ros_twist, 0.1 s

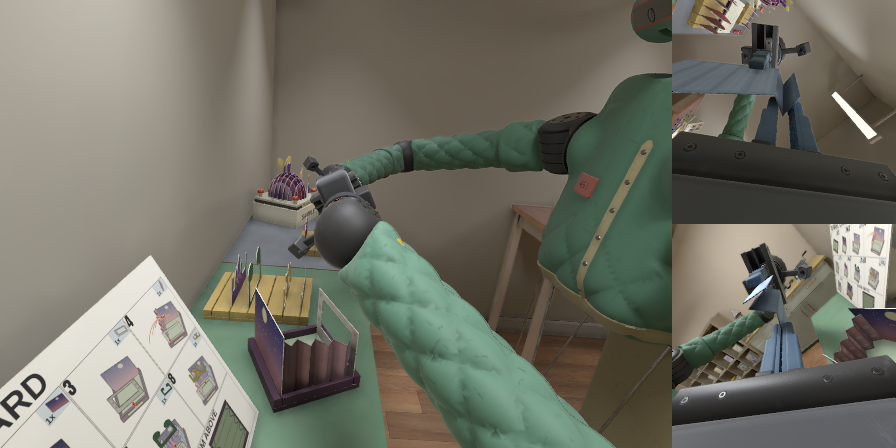R 646 -40 301, 0 100 0, 82 0 -58, 0. L 648 31 350, 0 -100 0, 47 0 88, 15. Camera 694 681 519, -6 -94 -33, -100 3 8

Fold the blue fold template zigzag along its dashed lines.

right_twist: {linear: {x: 0.000, y: 0.000, z: 0.000}, angular: {x: 0.00, y: 0.00, z: 0.00}}
right_gripper: {position: 0.000}
left_twist: {linear: {x: 0.006, y: 0.001, z: -0.016}, angular: {x: 0.00, y: 0.67, z: 0.00}}
left_gripper: {position: 0.008}
